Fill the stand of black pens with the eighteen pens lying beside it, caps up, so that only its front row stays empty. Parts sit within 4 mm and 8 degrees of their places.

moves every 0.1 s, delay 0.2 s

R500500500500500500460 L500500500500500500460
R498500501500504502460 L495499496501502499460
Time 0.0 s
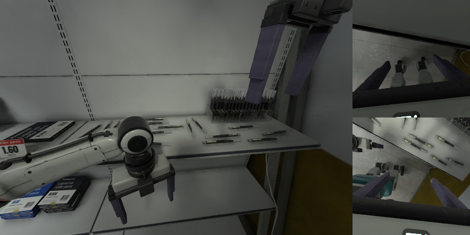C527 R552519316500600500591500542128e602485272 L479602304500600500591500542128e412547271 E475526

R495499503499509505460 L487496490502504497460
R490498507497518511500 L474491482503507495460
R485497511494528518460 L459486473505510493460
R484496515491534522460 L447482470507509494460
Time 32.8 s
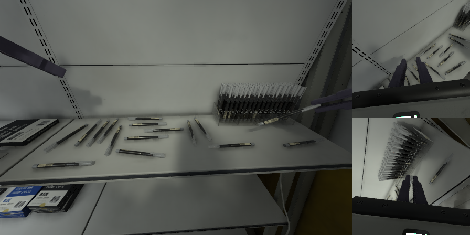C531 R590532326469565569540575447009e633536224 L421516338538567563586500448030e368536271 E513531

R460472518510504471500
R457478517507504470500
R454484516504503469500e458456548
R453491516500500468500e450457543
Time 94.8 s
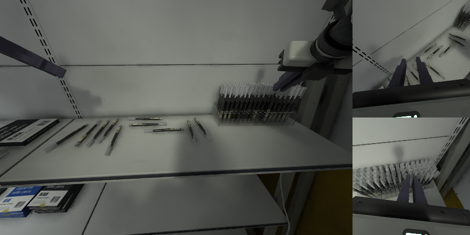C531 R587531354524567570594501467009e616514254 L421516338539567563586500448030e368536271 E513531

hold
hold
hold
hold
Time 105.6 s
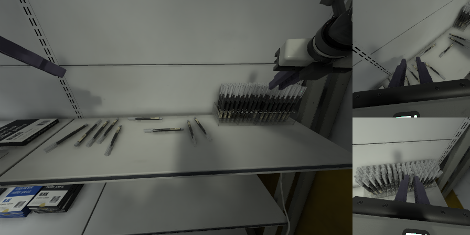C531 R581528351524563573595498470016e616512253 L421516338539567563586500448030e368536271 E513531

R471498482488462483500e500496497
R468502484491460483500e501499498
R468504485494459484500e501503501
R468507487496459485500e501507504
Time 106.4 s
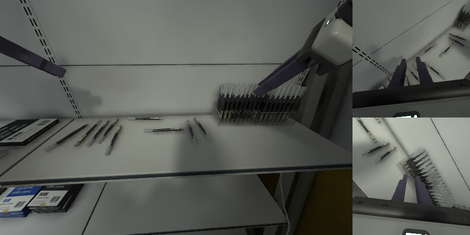C531 R557527336483578560557458570024e617512251 L421516338539567563586500448030e368536271 E513531

R471515491510460484500e500512508
R473516493511461482500e498510509
R474517493513462481500e497510510
R476519494514463480500e497509509
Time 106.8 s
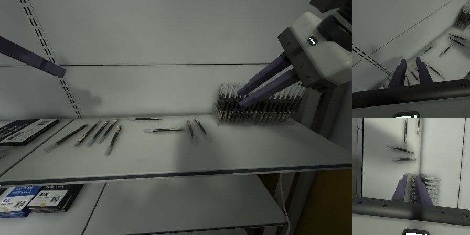C531 R543533331466578553496443582024e617517254 L421516338539567563586500448030e368536271 E513531

R479520496516464478500
R482522497517466476500
R484523498517469474500
R487523499517471472500
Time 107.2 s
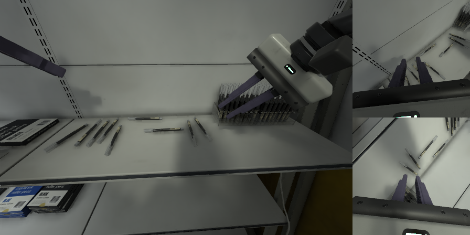C531 R533541329462579549438439549024e615520259 L421516338539567563586500448030e368536271 E513531

R490523500517473470500e489494510
R493521501515477471500e489491508
R497517501513482475500
R500511501509489482500
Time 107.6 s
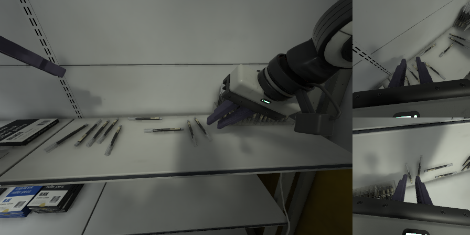C531 R527552328473579555405468500024e611520264 L421516338539567563586500448030e368536271 E513531

R501506501506494489500
R500503501503497495500
hold
hold
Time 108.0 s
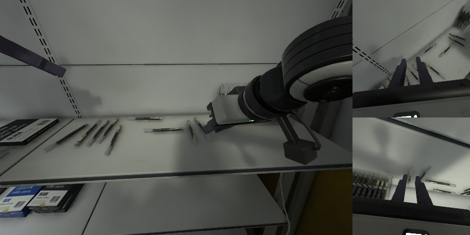C531 R526557329485577562402498478024e608518266 L421516338539567563586500448030e368536271 E513531

hold
R501508499
R502515499500499499500
R502516500
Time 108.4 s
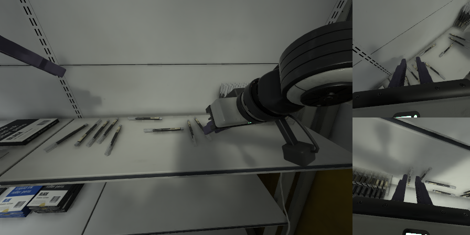C531 R526557329485576563403499478024e608518266 L421516338539567563586500448030e368536271 E513531

R501514500500500500500
R500511500
R500507500
hold
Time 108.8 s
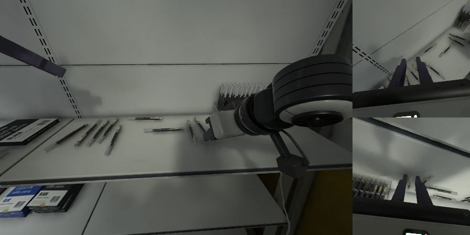C531 R527564329485577563403500477024e609521266 L421516338539567563586500448030e368536271 E513531

hold
R500501500499500500476
hold
hold
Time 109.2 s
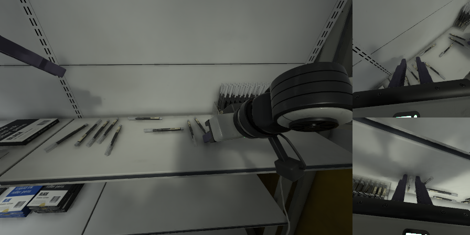C531 R527565329485577563403500477024e609522267 L421516338539567563586500448030e368536271 E513531

R500501500500500500500
hold
hold
hold
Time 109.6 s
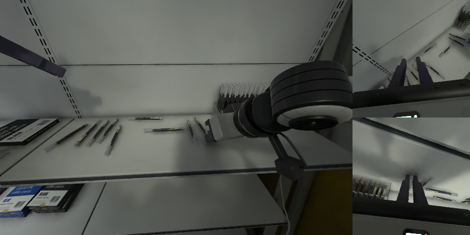C531 R527565329485577562403500477010e609522267 L421516338539567563586500448030e368536271 E513531

hold
R499492500499500502500
R499481499498502505500
R499472496495507516500
R499468492492512527500
R501467489490516532500
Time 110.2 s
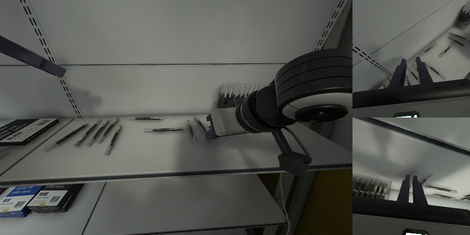C531 R526561328483577561402496478009e609521266 L421516338539567563586500448030e368536271 E513531

R504468488488520532500e519504479
R508470489488523531500e517502478
R511471491488525530500e515501478
R514474494489527528500
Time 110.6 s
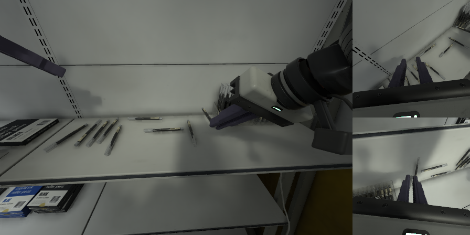C531 R527548324463574557412452505009e617523258 L421516338539567563586500448030e368536271 E513531

R518475498489530526500
R521477502490532524500
R523478505491533523500
R525480510493534522500
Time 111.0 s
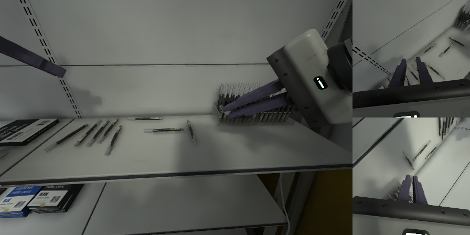C531 R533536321457566562451426545009e623523249 L421516338539567563586500448030e368536271 E513531

R527482513495535521500
R528485516496535520500e497488497
R529487519497536520500e494486501
R529488521500536520500
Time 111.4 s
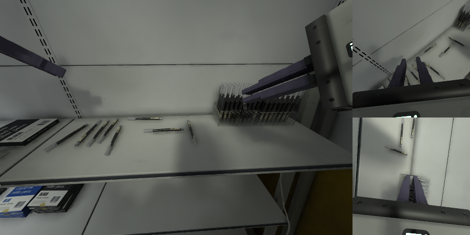C531 R544527325471561574507424565009e624520245 L421516338539567563586500448030e368536271 E513531

R528490522502536519500
R526491522503537519500
R524493522505537519500
R522496522508536519500
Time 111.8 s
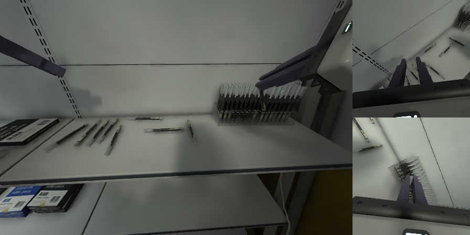C531 R557521334496557582560436547009e621515247 L421516338538567563586500448030e368536271 E513531

R519498520510535520500e481490520
R514499516511531518500
R509500512511526515500
R505502507508518511500
